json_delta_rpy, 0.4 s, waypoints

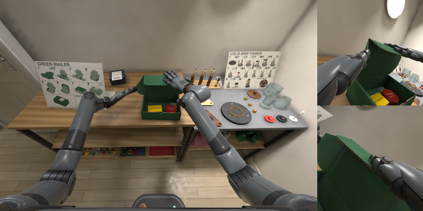R 674 -79 962, 47 25 -85, 76 38 53, 28, tips 58 103 74, 33 143 95, 6 153 101, -22 144 97. L 599 138 926, -15 -88 -44, -93 28 -25, 28, tips 58 -103 74, 33 -142 98, 6 -153 102, -22 -144 97. Base. Head 0 49. Camera 126 1 1434, 66 0 -75, 0 -100 0

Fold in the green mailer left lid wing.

{"right": {"position": {"x": 2.0, "y": -1.7, "z": -8.9}, "rotation": {"roll": -1.2, "pitch": 2.2, "yaw": -0.2}, "grip": 0.27, "thumb": {"thumb_x": 1.7, "thumb_y": -0.7, "thumb_z": 0.1}, "index": {"index_x": -0.9, "index_y": -6.6, "index_z": 7.4}, "middle": {"middle_x": 0.0, "middle_y": -0.1, "middle_z": 0.5}, "ring": {"ring_x": -0.1, "ring_y": -0.4, "ring_z": 0.3}}, "left": {"position": {"x": -20.0, "y": -60.0, "z": 0.0}, "rotation": {"roll": -0.1, "pitch": 0.3, "yaw": 6.8}, "grip": 0.30, "index": {"index_x": 0.2, "index_y": -2.8, "index_z": -5.6}, "ring": {"ring_x": -0.1, "ring_y": -0.1, "ring_z": -0.6}}}
